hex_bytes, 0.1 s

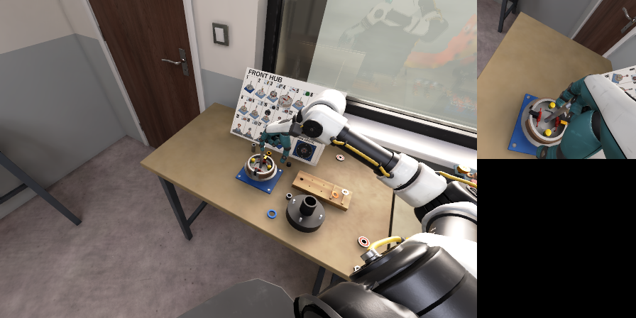R 109 472 470, -7 99 -9, -74 1 67, 42, tips 15 8 124, 15 86 126, 6 44 75, -10 40 66, -21 39 60. Base. Head -27 46. Camera 653, 0 73 69, 100 0 0

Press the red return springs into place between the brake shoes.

7FD8108FE7DC7C690A8F4800800800800800800800800800800800800800800800800800800800800
